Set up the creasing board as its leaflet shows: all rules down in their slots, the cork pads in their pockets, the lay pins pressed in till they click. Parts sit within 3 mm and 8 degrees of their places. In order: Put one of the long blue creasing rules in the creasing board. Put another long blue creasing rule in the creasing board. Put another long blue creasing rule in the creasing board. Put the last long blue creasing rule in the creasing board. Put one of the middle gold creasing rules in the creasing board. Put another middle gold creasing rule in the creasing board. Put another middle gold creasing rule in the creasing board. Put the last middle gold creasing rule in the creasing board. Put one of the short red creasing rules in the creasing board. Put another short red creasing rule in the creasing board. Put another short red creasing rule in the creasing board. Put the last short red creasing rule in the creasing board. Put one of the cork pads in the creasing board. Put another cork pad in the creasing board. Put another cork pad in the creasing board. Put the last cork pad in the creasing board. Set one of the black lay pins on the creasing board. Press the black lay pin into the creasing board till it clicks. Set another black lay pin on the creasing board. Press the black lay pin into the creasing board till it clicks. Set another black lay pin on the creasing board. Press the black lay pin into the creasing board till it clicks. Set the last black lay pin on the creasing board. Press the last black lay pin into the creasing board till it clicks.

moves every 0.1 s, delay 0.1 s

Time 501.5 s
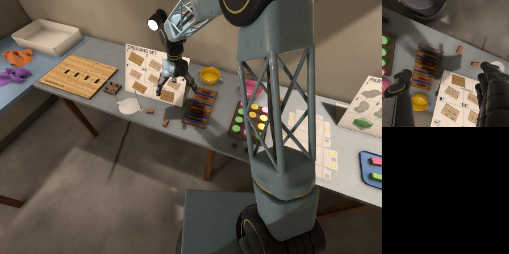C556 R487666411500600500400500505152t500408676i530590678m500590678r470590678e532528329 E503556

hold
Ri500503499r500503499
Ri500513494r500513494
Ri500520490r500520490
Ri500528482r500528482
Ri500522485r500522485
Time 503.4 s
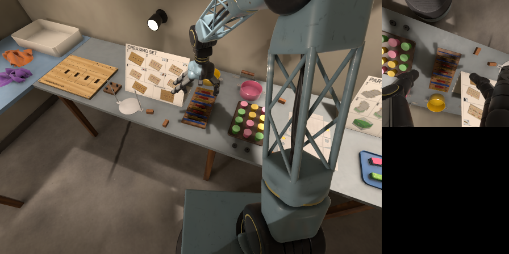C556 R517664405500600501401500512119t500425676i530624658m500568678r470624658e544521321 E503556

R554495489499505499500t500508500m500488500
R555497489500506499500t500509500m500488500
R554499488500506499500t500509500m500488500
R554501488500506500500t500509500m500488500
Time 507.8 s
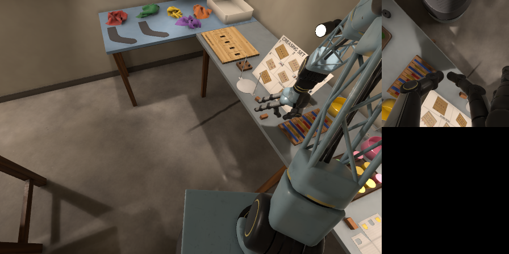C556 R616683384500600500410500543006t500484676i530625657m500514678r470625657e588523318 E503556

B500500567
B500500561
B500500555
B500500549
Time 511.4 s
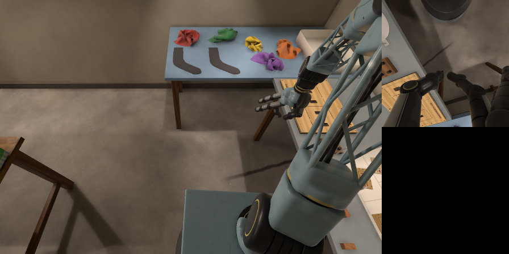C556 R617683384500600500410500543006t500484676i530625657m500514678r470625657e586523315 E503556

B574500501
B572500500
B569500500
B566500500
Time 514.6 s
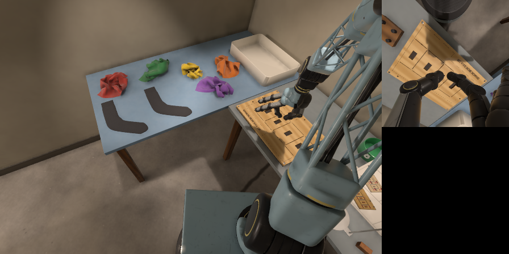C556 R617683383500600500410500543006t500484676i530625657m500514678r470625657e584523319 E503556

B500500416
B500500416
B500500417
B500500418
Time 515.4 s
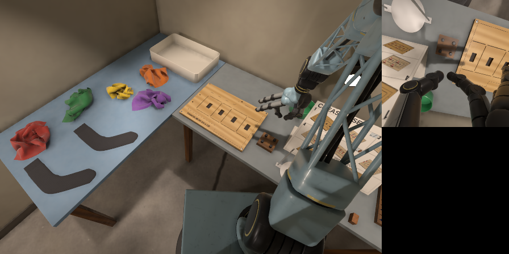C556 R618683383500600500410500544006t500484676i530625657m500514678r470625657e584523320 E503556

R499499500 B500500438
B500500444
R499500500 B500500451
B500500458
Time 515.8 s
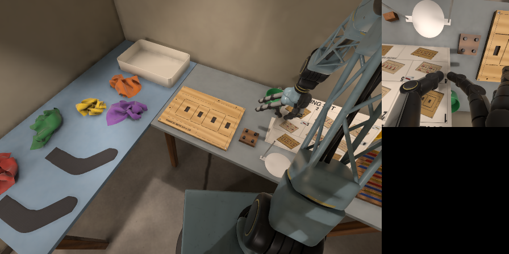C556 R617683383500600500410500543006t500484676i530625657m500514678r470625657e585523319 E503556

B500500464
B500500472
R499499500 B500500480
R499500500500499500500 B500500489
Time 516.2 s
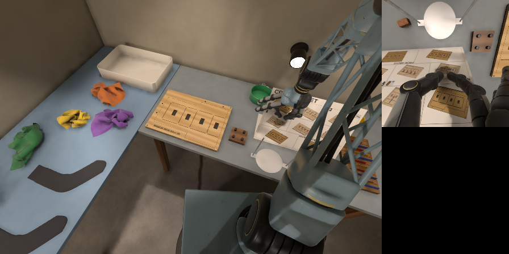C556 R617683383500600500410500543006t500484676i530625657m500514678r470625657e586523319 E503556

R498500501
hold
hold
hold
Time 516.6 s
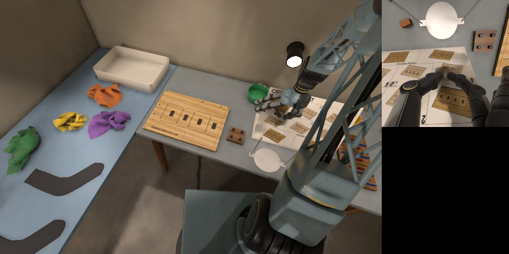C556 R617683384500600500410500543006t500484676i530625657m500514678r470625657e586523319 E503556

hold
E494500
E474500
E443500
E414500
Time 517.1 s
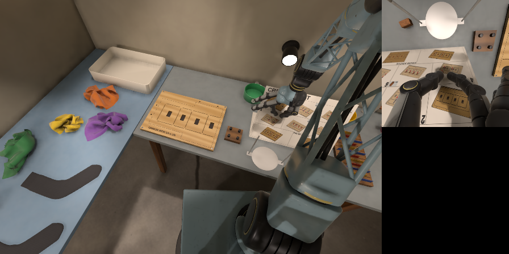C556 R609683389500600500408500538006t500484676i530625657m500514678r470625657e582523323 E500556

E401500
E411500
E441500
hold
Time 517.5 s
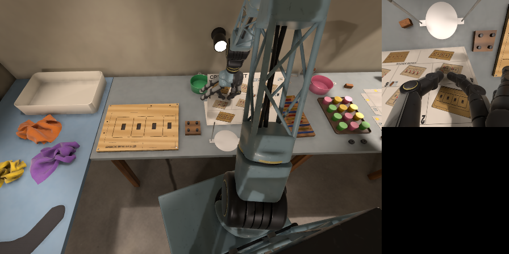C556 R543683416500600500400500502006t500484676i530625657m500514678r470625657e542523344 E479556

hold
hold
hold
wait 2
R512498495500501500500
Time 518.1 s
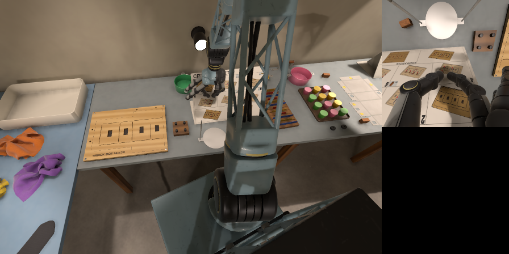C556 R530683418500600500400500495006t500484676i530625657m500514678r470625657e534523347 E475556

R526496490500502500500
R540493485500507500500
R546492481500512500500
R550492479500515500500
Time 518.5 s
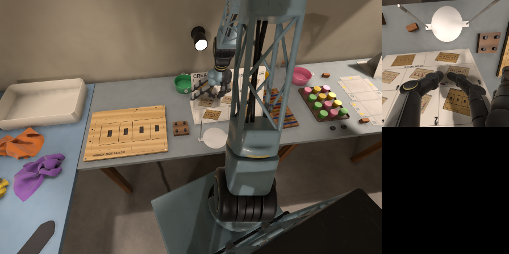C556 R539682415500600500400500499006t500484676i530625657m500514678r470625657e538521344 E475556

R554491479500516500500
R555492480500517500500
R555492481499518500500
R556494484499519500500
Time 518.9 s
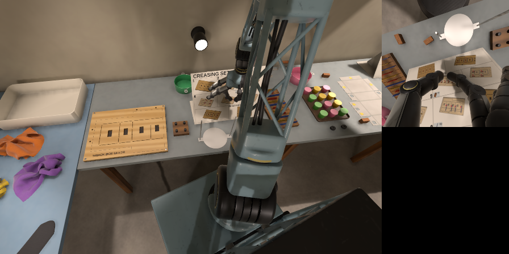C556 R561678407500600500402500522006t500484676i530625657m500514678r470625657e545517337 E475556

R558494489500520500500
R558496495500520499500
R558497500500520499500
R557499504499519499500
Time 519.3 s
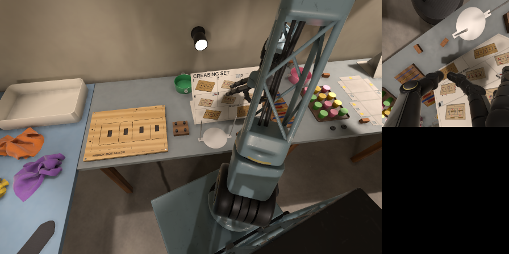C556 R584676402499600500412499548006t500484676i530625657m500514678r470625657e553517335 E475556

R557500506500519500500
R556500507500520500500
R556501508500520499500e517515518
R557502511500519499500e518518521
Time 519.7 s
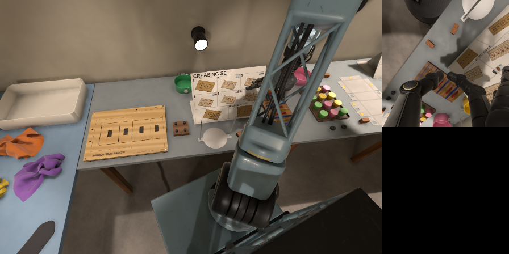C556 R607676404499600500429499570006t500484676i530625657m500514678r470625657e562522340 E475556

R556505515500519499500
R554508519500519499500
R548513525500518500500
R535520534501517500500
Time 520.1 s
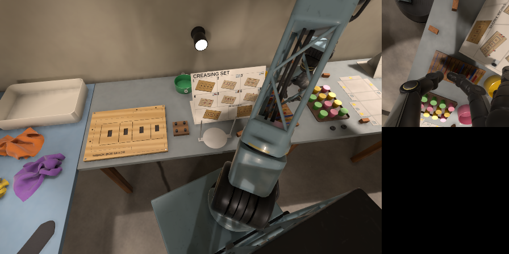C556 R630678410500600499451500587006t500484676i530625657m500514678r470625657e570530350 E475556

R522527541501517499500
R506530544501515499500
R497529542501513499500
R495523533501508499500
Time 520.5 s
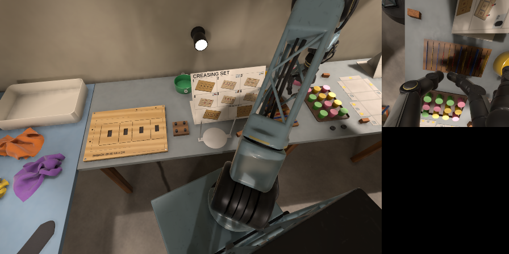C556 R641687425499600499473500596006t500484676i530625657m500514678r470625657e576545363 E475556

R495517524501504499500
R496511513
R497507506
R499504501
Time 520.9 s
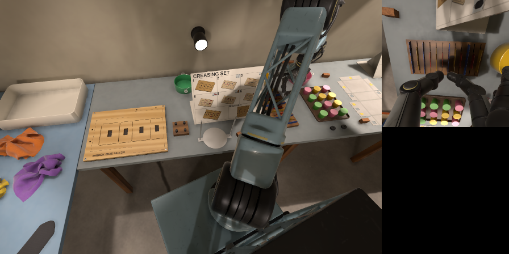C556 R639695436500600499482500598006t500484676i530625657m500514678r470625657e576554371 E475556

R499502500
hold
hold
hold
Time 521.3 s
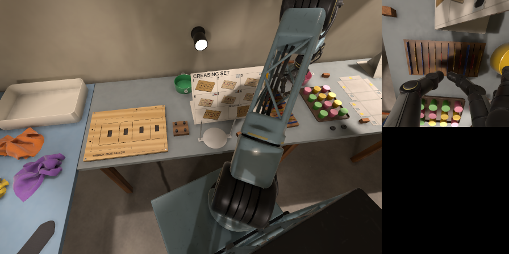C556 R639696436500600500481500598006t500484676i530625657m500514678r470625657e576555371 E475556

hold
R501500499
hold
R501499499
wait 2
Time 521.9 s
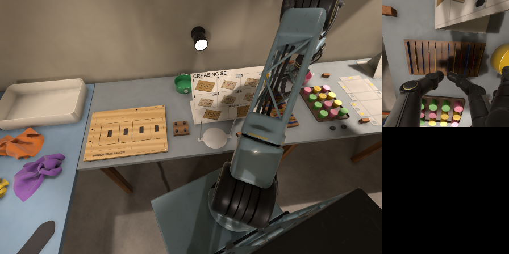C556 R639696436500600500481500598006t500484676i530625657m500514678r470625657e576555371 E475556

hold
R500511496
R501521489
R504522473501500500500
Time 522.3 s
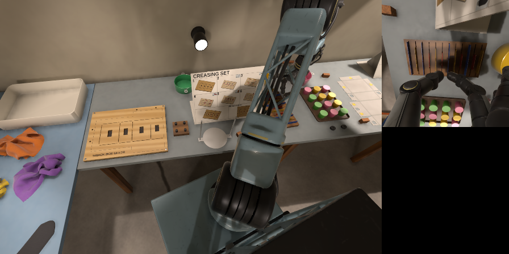C556 R640699435500600500481500598006t500484676i530625657m500514678r470625657e577555371 E475556

R507516460502500500500e512489486
R506516455503499501500e515489484
R505522461e518495487
R503525474501500500500e517503493
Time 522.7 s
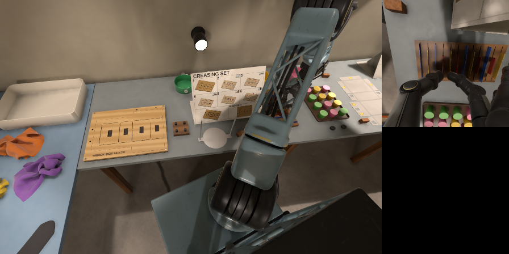C556 R642707420499600503481497598006t500484676i530625657m500514678r470625657e581553368 E475556

R502522485501500500500e512507499
R500515494e507507502
R501509498
R501504500
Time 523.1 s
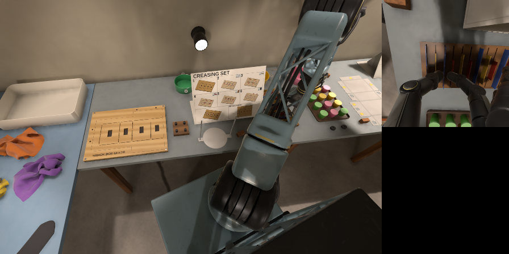C556 R643715414499600504480496598006t500484676i530625657m500514678r470625657e587555366 E475556

hold
R499500500
hold
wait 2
R500500500
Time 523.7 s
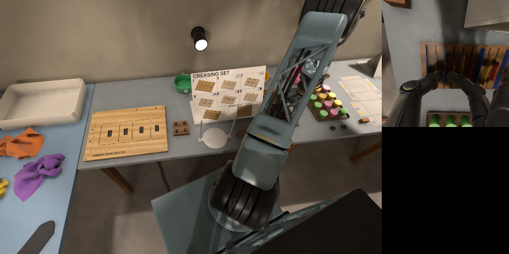C556 R643716414499600504481496598006t500484676i530625657m500514678r470625657e587555366 E475556

R499500501
hold
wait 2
R500508500
R499515500500501500500
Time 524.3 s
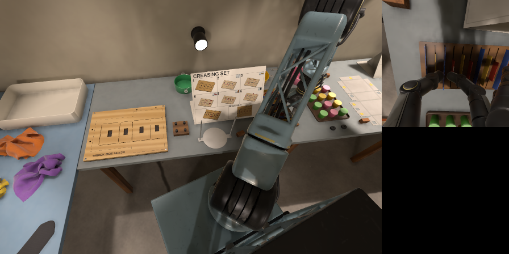C556 R642716414499600504481496598006t500484676i530625657m500514678r470625657e587555366 E475556

R499518500
R500515501
R500508500500500500500
R500504500
